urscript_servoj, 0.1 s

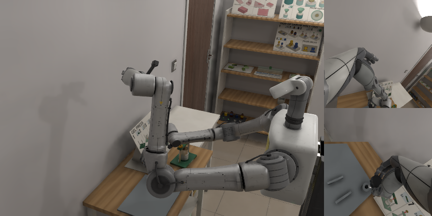R joints 41 33 -43 83 41 -58 19, 746 -179 124, -1 1 -100, 90 44 0, 39, tips 14 23 134, 26 77 135, 7 78 135, -11 47 61. L joints 71 35 3 105 74 -87 73, 652 110 767, -4 -89 -45, -98 13 -16, 104, tips 9 10 133, 25 -112 135, 7 -113 135, -11 -113 131. Torso joints 856. Base. Camera 101 1242 1252, 34 -83 -44, -92 -39 3
servoj([0.7174, 0.5807, -0.7544, 1.4568, 0.7104, -1.0052, 0.3279]) # right
rq_move(159) # right
set_thumb([0.014, 0.023, 0.134]) # right
set_index([0.026, 0.077, 0.135]) # right
set_middle([0.007, 0.078, 0.135]) # right
set_ring([-0.011, 0.047, 0.061]) # right
servoj([1.2394, 0.6157, 0.0502, 1.8360, 1.2983, -1.5241, 1.2825]) # left
rq_move(0) # left
set_thumb([0.009, 0.010, 0.133]) # left
set_index([0.025, -0.112, 0.135]) # left
set_middle([0.007, -0.113, 0.135]) # left
set_ring([-0.011, -0.113, 0.131]) # left
set_torso([0.856])
set_base([0.000, 0.000, 0.0000])

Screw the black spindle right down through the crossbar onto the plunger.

servoj([0.7380, 0.6660, -0.7580, 1.5172, 0.8547, -1.0073, 0.2093]) # right
rq_move(197) # right
set_thumb([0.014, 0.034, 0.132]) # right
set_index([0.026, 0.072, 0.135]) # right
set_middle([0.007, 0.071, 0.133]) # right
servoj([1.2404, 0.6159, 0.0501, 1.8363, 1.2985, -1.5247, 1.2835]) # left
